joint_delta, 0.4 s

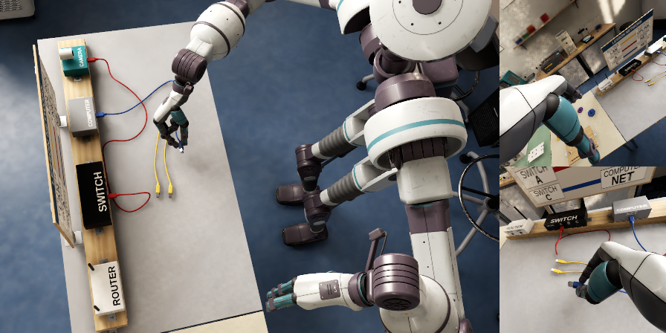R joints 50 45 -52 112 59 -59 72, 592 -40 85, -31 64 -70, 92 1 -40, 0, tips 22 44 153, 24 71 155, 8 56 79. L joints 0 69 68 129 88 -108 21, 373 535 527, 0 0 -100, -100 0 0, 119, tips 21 14 152, 30 -130 154, 6 -130 154. Torso joints 524. Base. Camera 662 674 1711, -16 -35 -92, -98 13 12

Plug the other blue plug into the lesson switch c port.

R497446545413584464656500t502514495i502486495m500500500
